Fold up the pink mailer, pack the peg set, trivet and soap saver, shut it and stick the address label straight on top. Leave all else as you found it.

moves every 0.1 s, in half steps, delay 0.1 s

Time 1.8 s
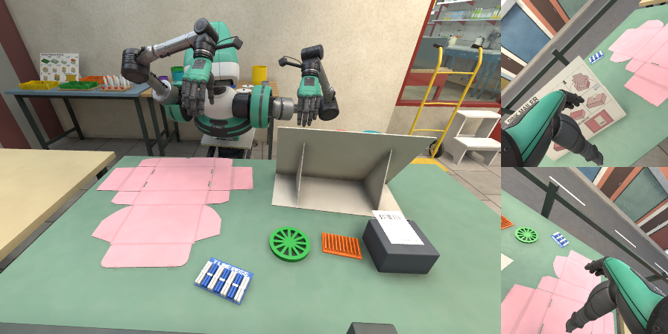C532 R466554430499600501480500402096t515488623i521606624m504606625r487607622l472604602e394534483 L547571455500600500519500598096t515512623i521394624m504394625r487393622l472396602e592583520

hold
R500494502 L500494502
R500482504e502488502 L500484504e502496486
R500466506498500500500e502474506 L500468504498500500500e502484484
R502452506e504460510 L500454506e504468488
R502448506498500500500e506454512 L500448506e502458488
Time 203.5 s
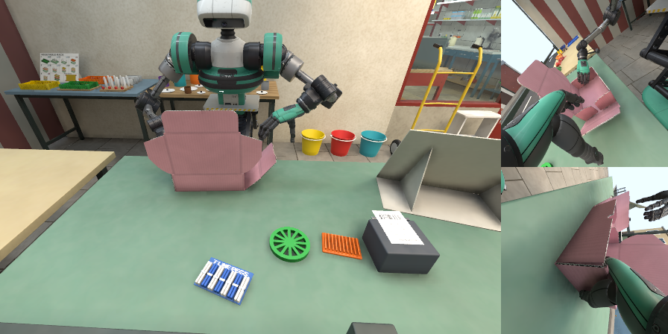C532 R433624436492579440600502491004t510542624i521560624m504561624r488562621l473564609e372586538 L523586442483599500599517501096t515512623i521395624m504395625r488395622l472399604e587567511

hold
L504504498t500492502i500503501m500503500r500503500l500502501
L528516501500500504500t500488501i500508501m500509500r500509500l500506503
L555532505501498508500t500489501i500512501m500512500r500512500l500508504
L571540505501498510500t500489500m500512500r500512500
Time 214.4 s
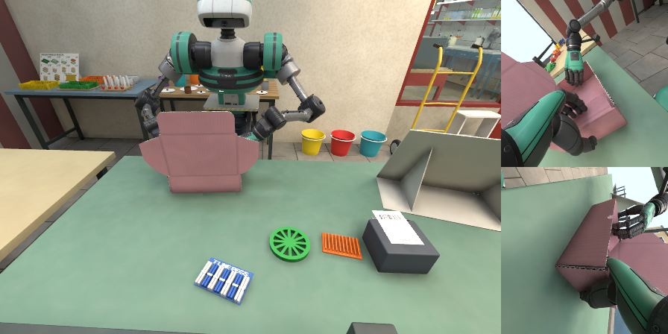C532 R430624434492579440599502490004t509541624i520558623m504561623r487561621l473564609e372585538 L487610442484599499599516505053t515487624i521419625m504418625r487420622l472417609e569581505

L492526497502500480500
L492530497502500478500
L494532497502500482500m500502500
L498532496501500488500
L500528498501500492500i501501500
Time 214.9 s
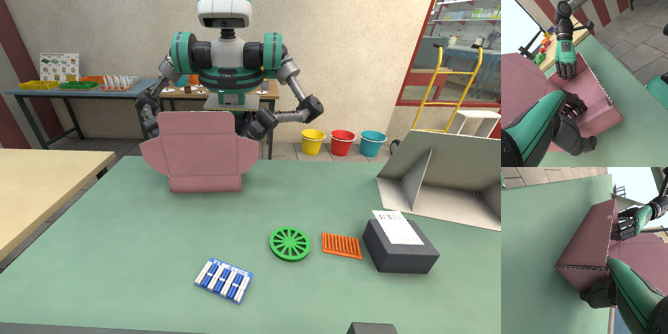C532 R430624434492579440599502490004t509541624i520558623m504561623r487561621l473564609e372585538 L486616442498600500600502505052t515487624i521419625m504419625r487420622l472417609e566580501

L502518498m500502501
hold
hold
hold
hold
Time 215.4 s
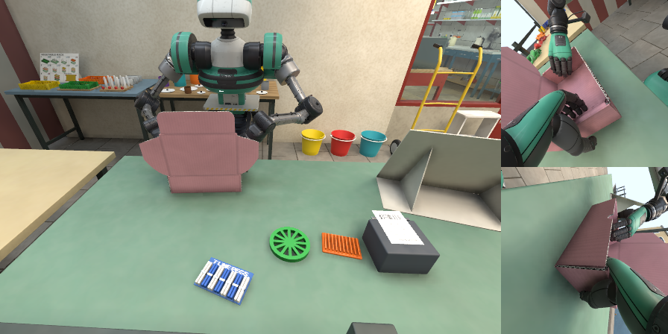C532 R430624434492579440599502490004t509541624i520558623m504561623r487561621l473564609e372585538 L486619442502600500600498505052t515487624i522420625m504420626r487420622l472417609e565581501

L501506490488500501500t500495500i499505500m500502499r500505500l500505500
L500508484478502500500m500501499
L500506484472502499500t500495500i500499500r500506500l500505500
L501504490470500499500t500496500i500498500r500506500l500505500
L501504494470500499500r500506500l500505500
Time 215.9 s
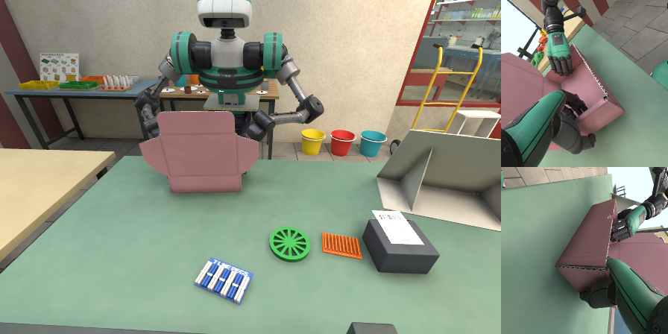C532 R430624434492579440599502490004t509541624i520558623m504561623r487561621l473564609e372585538 L486620439502599485600499504046t515481624i521421625m504421625r487425622l472423609e567581503

L501504494472500499500t500497500r500500499l500505500
L503502494472500499500t500497500l500505500
L504502496470500499500t500497500l500505500
L506504495470502499500t500497500i500501500l500505500
L508504495472502501500t500497500i500501500l500505500
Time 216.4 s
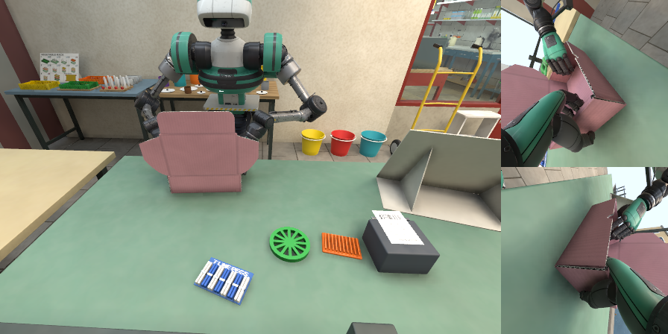C532 R430624434492579440599502490004t509541624i520558623m504561623r487561621l473564609e372585538 L486620438503591459600499505042t515477624i521418625m504421625r487426621l472431609e572582510

L507504493472502501500t500497500i500501500l500505500
L507504493472500499500i500501500l501505500
L508504495482500498500t500497500i500501500l501505500
L508502495i500501500l500505500
L508502495t500498500i500501500l500501500
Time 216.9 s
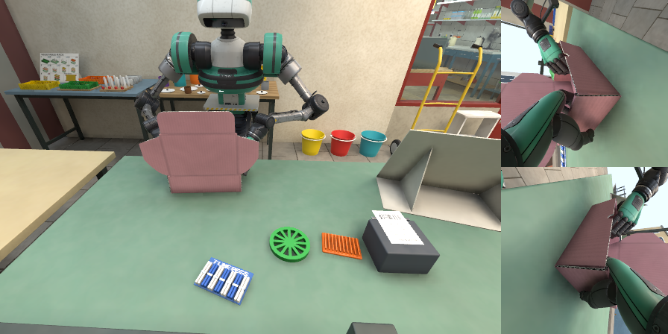C532 R430624434492579440599502490004t509541624i520558623m504561623r487561621l473564609e372585538 L488619437503581441600500505039t515473624i521416625m504420625r487426621l472438610e576582517

L508502495t500498500i500501500
L508502495t500498500l500500499
L508502495t500498500i500501500
L508502495t500498500m500500501
L508502497t500498500m500500501l500501500
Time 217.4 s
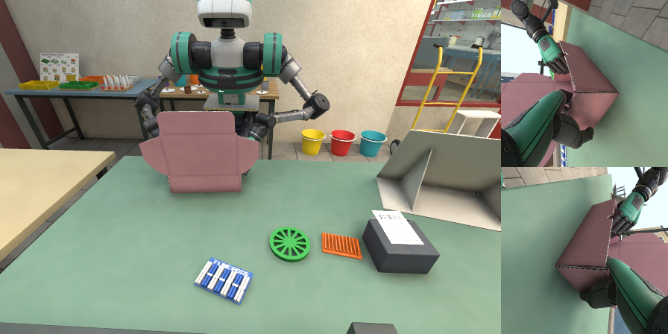C532 R430624434492579440599502490004t509541624i520558623m504561623r487561621l473564609e372585538 L490619437503581441600500504037t515470624i521416625m504420625r487425621l472436609e577581517

L506500497i500501500m500501500
L506500495t500498500m500501499r501500500
L506500495
L506500495
Lt500499500r500500501
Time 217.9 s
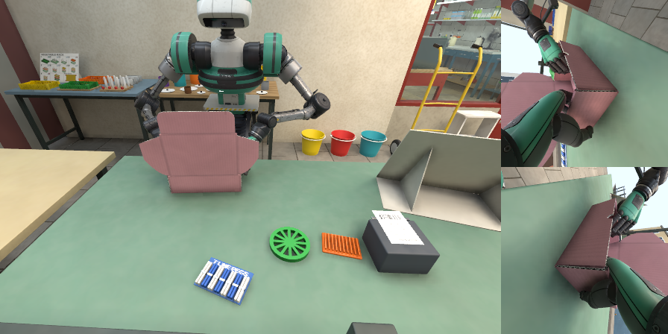C532 R430624434492579440599502490004t509541624i520558623m504561623r487561621l473564609e372585538 L490619437503581441600500504035t515467624i521415625m504419625r488424621l472433610e578581517

L504500496
Lt500498500m500501500l500503499
Lm500501500r500500499
Lm500501500
Lt499499500l500502500
Lt499499500m500501500
Lt500499500l500502500
Lt500499500
Lt500499500m500501500
hold
Lt500499499i499503500l500488500
Lt501487495i499510500m500505499r500501500
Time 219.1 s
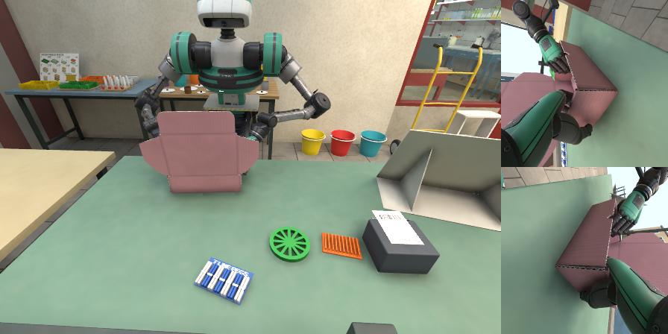C532 R430624434492579440599502490004t509541624i520558623m504561623r487561621l473564609e372585538 L491619437503581441600500504031t515463624i521415625m504419626r488423621l472432610e579581517

Lt503475488i499517498m500509498r500503500
Lt504471484i500521497m500511497l500499499
Lt504476487r500501500l500500499
Lt504476487i500520497m500510498r500502500l500501500
Lr500503500l500502500
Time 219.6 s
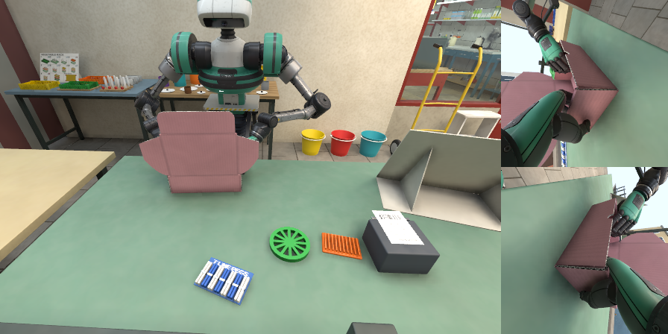C532 R430624434492579440599502490004t509541624i520558623m504561623r487561621l473564609e372585538 L491619437503581441600500505018t516454621i521420625m504422624r488425621l473422609e579581517

Lt503476486r500505499l500503500
Lt503475486m500510498r500504499
hold
Ll500499500
hold
